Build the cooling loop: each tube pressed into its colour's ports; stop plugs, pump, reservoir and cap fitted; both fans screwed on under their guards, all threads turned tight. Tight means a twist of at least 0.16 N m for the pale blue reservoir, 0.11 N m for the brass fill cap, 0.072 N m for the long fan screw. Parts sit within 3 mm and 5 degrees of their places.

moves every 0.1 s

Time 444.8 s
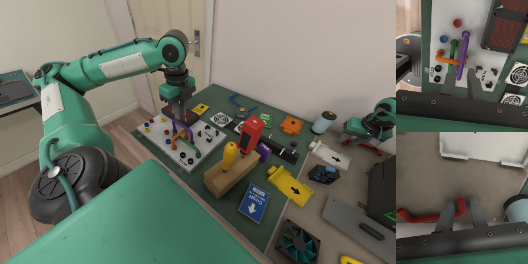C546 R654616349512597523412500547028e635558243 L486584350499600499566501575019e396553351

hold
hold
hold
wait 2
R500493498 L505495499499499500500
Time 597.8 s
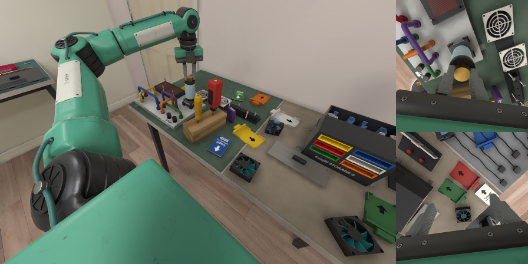C546 R655549268500600501514501401096e635504177 L491578410500600500599500515026e414538361

L500499499500557500500e503501502
L500499499500555500500
L500499499500547500500
L500499499500536500500e501499500
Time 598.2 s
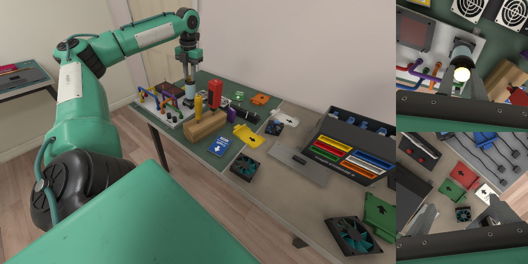C546 R655549268500600501514501401096e635504177 L491579410500600499585500447026e414540361

L500499499500520500500
L500499499500507500500
hold
hold
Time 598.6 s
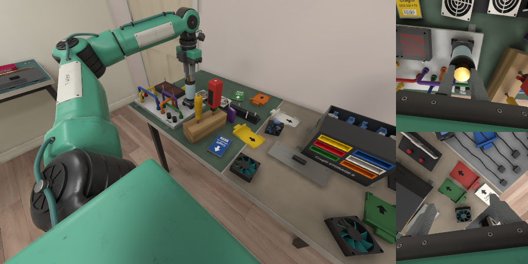C546 R655549268500600501514501401096e635504177 L491579410500600499569500428026e414539361

L500499499500487500510
L500499499500471500506
L500499499500458500500
L500499499500449500500e503497501
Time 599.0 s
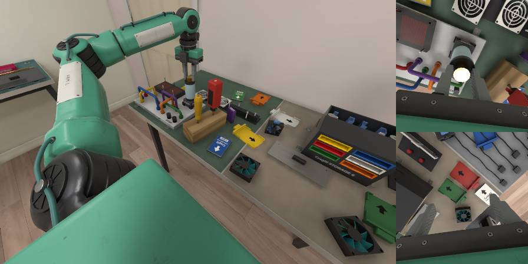C546 R655549268500600501514501401096e635504177 L491579410500600499586500449032e414539361

L500499499500445500500
L500498499500444500500
L499499499500444500500e501498500
L499499499500443500500
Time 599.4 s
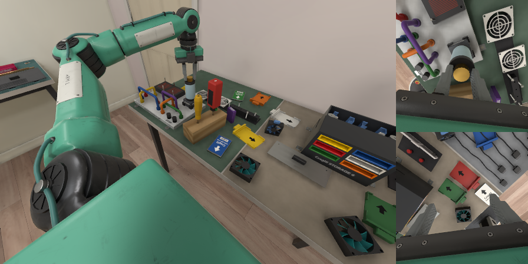C546 R655549268500600501514501401096e635504177 L491579411500600499593501537032e414539361

L500498498500443500500e502496500
L500499498500444501500
L500499499500444501500
L500499499500444500500e503497501
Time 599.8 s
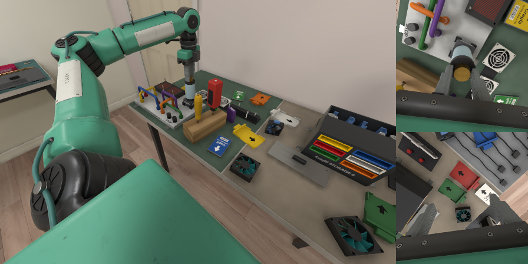C546 R655549268500600501514501401096e635504177 L491578410499600499535501594032e414538361

L500499499500444500500
L500498499500444500500
L500499499500444500500e502496500
L500499499500444500500
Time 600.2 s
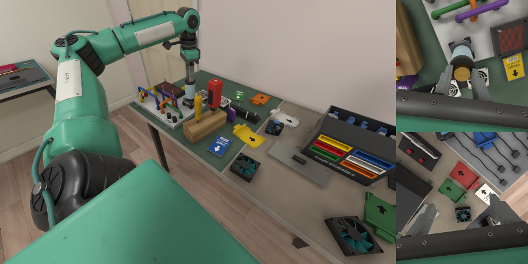C546 R655549268500600501514501401096e635504177 L491579411499600499455500589032e414537360

L500499499500444500500
L499499499500443500500e501498500
L499499499500443500500
L499498499500444500500
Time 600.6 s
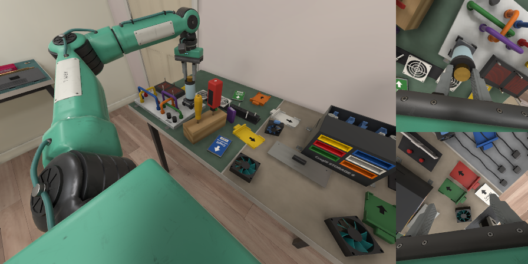C546 R655549268500600501514501401096e635504177 L491579411500600499404500526032e414536360

L499499499500444500500e502496500
L500499499500444500500
L500499498500444500500
L500499498500445500500e501498500
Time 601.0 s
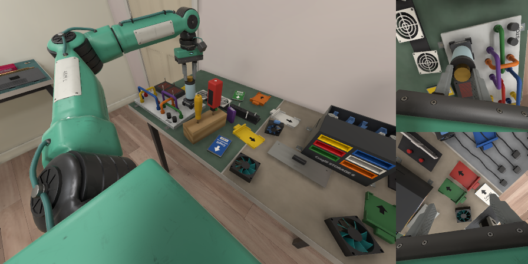C546 R655549268500600501514501401096e635504177 L491579411500600499415499447032e414535360

L499499499500453500500
L500499499500467500486
L500499499500493500500
L500499499500519500500e503497501
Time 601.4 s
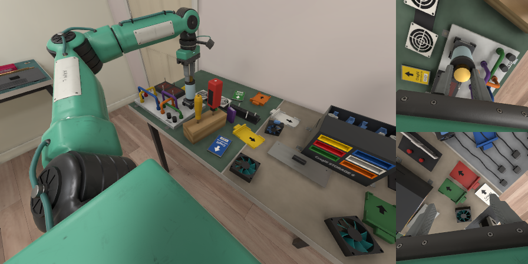C546 R655549268500600501514501401096e635504177 L491579411500600499447499415032e414535360

L500499499500538500500
L500499499501548500500
L499499499501552500500
L500499499500553500500e503499501
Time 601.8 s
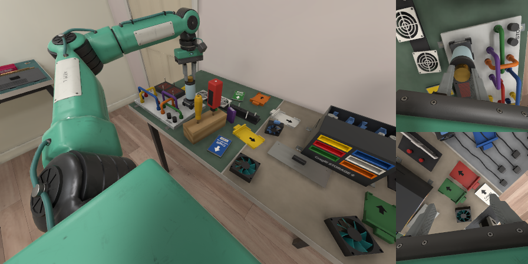C546 R655549268500600501514501401096e635504177 L491579411500600500407500465027e414536360

L500499499500554500500
L500499499500554500500
L500499499500554500500e502500501
L500499499500553500500
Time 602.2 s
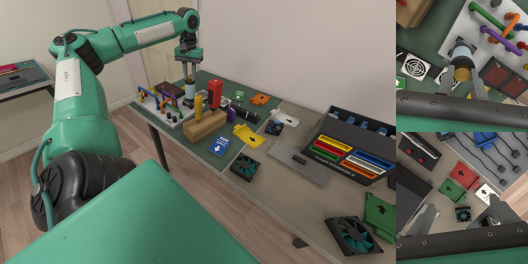C546 R655549268500600501514501401096e635504177 L491579411499600499409500542027e414536360

L500499499500553500500
L500499499500553500500
L500499499500554499500e502500501
L500499499500554499500
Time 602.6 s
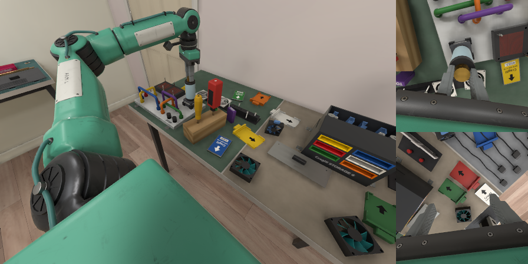C546 R655549268500600501514501401096e635504177 L491579411499600499456500590027e414537360

L500499499500553500500
L500499499500553500500e502500501
L500499499500554500500
L500499499500554500500
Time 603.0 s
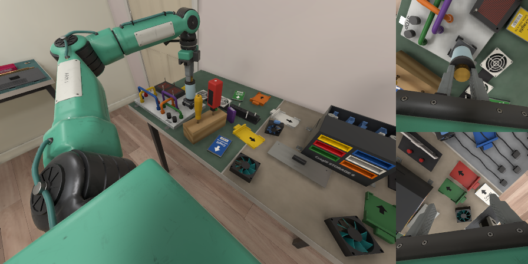C546 R655549268500600501514501401096e635504177 L491579411499600499542501591027e414537361

L500499499500553500500e502501501
L500499499500552500500
L500499499500544500500
L500499499500535500500
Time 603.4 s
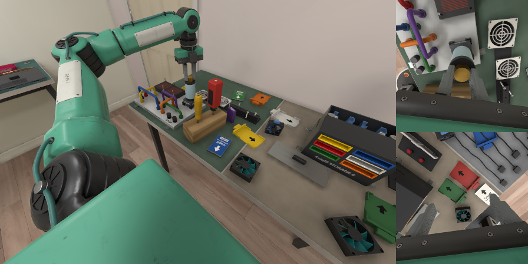C546 R655549268500600501514501401096e635504177 L491579411499600500589501545027e414538361

L500499499500524500500
L500499499500515500500e501497500
L500499499500508500500
hold
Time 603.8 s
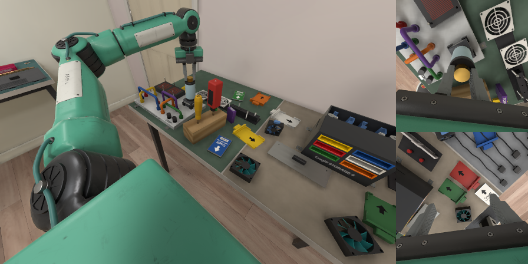C546 R655549268500600501514501401096e635504177 L491579411499600500599501517027e414538361

hold
hold
L500499498500501500510
L500499498500501500508
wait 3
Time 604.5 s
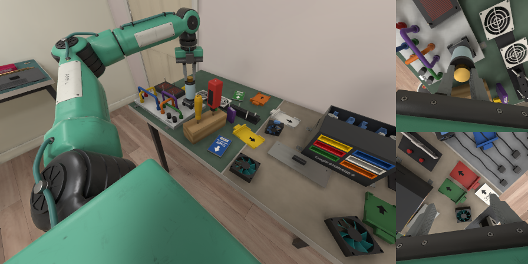C546 R655549268500600501514501401096e635504177 L491579410499600500599501515029e414538361

hold
L500499499
hold
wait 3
L499492499
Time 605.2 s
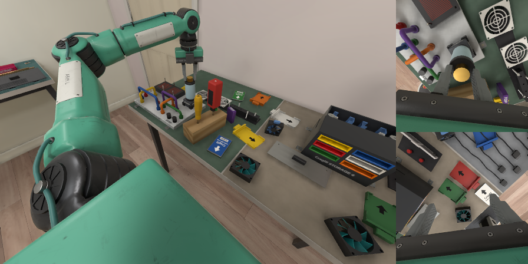C546 R655549268500600501514501401096e635504177 L491579410499600499599501515035e414538361

L499484499
L500470498
L502458497
L506451492e513481501
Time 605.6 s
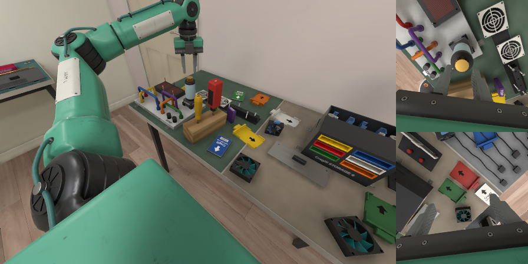C546 R655549268500600501514501401096e635504177 L492568410499600499599501515035e416535361

L511452485e514478500
L519462473e515481501
L526476463500501500540e513486501
L531490458500501500540e513489502
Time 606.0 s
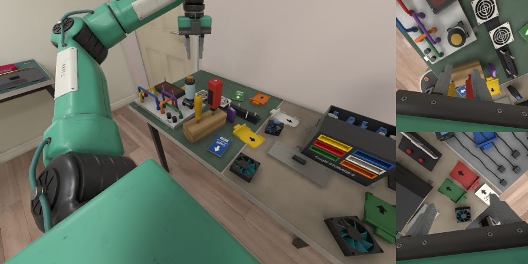C546 R655549268500600501514501401096e635504177 L499552400499600500599501514037e421527361

L533498456500501500540e515491503
L533504455500501500538e516492503
L533508455e518491503
L533510455
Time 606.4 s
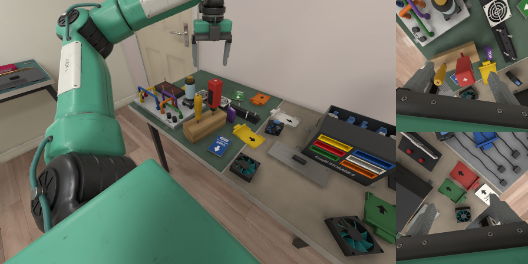C546 R655549268500600501514501401096e635504177 L514553382499600500599501513096e426523362

L533511455
L533513456
L533513456499501500500e528490503
L532514456e530489502
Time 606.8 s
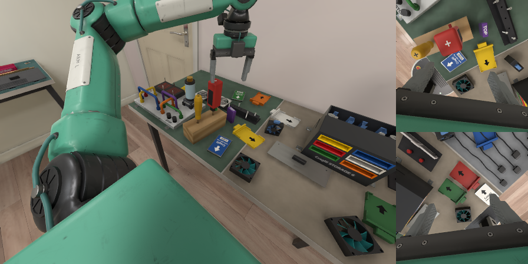C546 R655549268500600501514501401096e635504177 L528559363499600500599501512096e437520364

L532514456e532490502
L532515456500501499500e535491502
L532515457e538492501
L531516457e540493499
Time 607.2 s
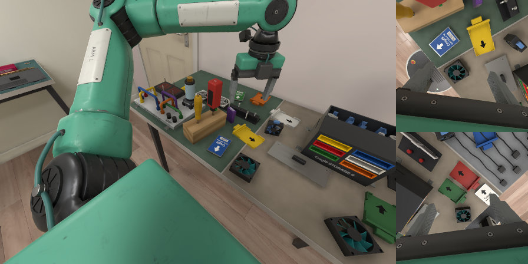C546 R655549268500600501514501401096e635504177 L542566345499600500599501511096e451516364

L531517457e543493497
L532516457499501500500e545494495
L532516458e547495493
L531517458e547497491
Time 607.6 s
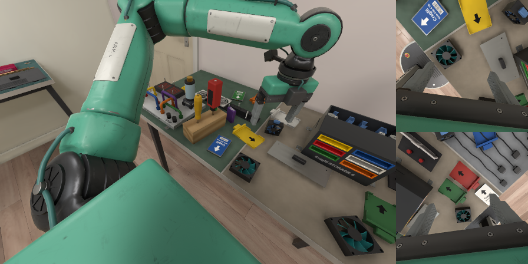C546 R655549268500600501514501401096e634504177 L556573327499600499599501511096e470512362

L531517458500501499500e548498489
L531518458e549500487
L531518458e549502484
L530518458e548504482
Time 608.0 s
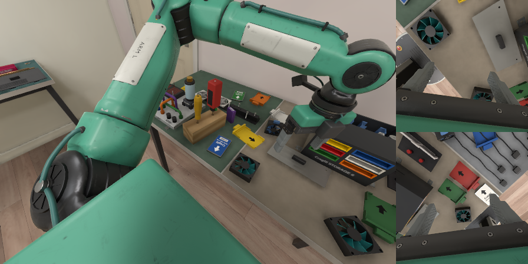C546 R655549268500600501514501401096e634504177 L570581309499600500600501510096e491511356

L530519458e548506479
L530519458500501499500e547507477
L530519459e546509475
L530520459e545511473
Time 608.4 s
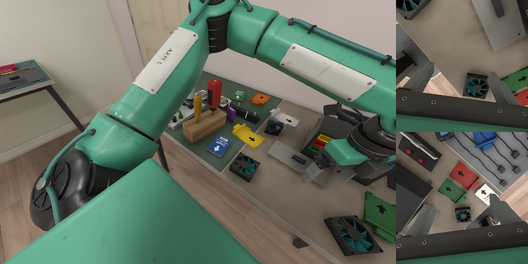C546 R655549268500600501514501401096e634504177 L582588293499600500600501509096e511514346

L530521459e543513471
L529523460499501500500e541515470
L527524462e538518470
L523526469500501499500e532520474
